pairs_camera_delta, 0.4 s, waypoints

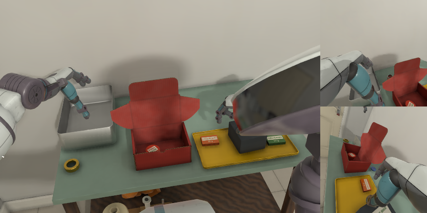R 266 69 1148, -13 77 63, -82 -44 37, 39, tips 21 17 153, 22 99 155, 9 54 93. L -247 -33 983, 46 48 75, 16 78 -60, 119, tips 21 14 152, 30 -130 154, 6 -130 154. Base. Camera 883, -7 -80 -60

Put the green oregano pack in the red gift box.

R: position x=+117 y=-6 z=+11 rotation rx=-8.1 ry=+16.1 rz=+19.3 thumb thumb_x=+0 thumb_y=+0 thumb_z=+0 index index_x=+0 index_y=+0 index_z=+0 middle middle_x=+0 middle_y=+1 middle_z=+0 | L: position x=+0 y=+0 z=+0 rotation rx=-0.1 ry=+0.0 rz=+0.0 thumb thumb_x=+0 thumb_y=+0 thumb_z=+0 index index_x=+0 index_y=+0 index_z=+0 middle middle_x=+0 middle_y=+0 middle_z=+0 | base forward=+0 left=+0 turn_left=+0.0
